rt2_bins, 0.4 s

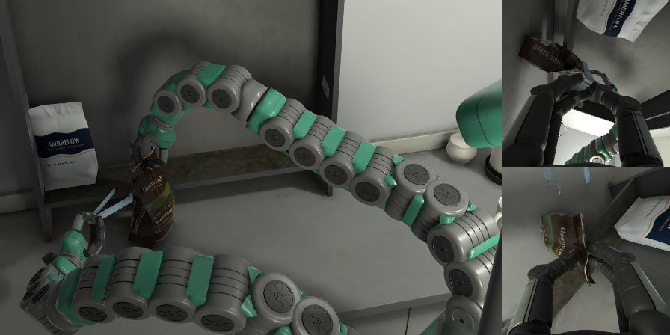R 898 -9 244, 43 14 -89, 85 26 45, 3, tips 0 -14 145, 12 5 147, -12 6 146. L 822 203 218, 54 -84 -6, 30 13 94, 0, tips 0 11 146, 12 -12 147, -12 2 142. Camera -366 918 1312, 57 -59 -58, -73 -69 -1

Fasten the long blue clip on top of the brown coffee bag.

0 128 128 128 128 128 128 250 128 128 128 128 128 128 128 128 128 132 121 127 120 109 123 255 128 128 127 128 128 128 128 128 128
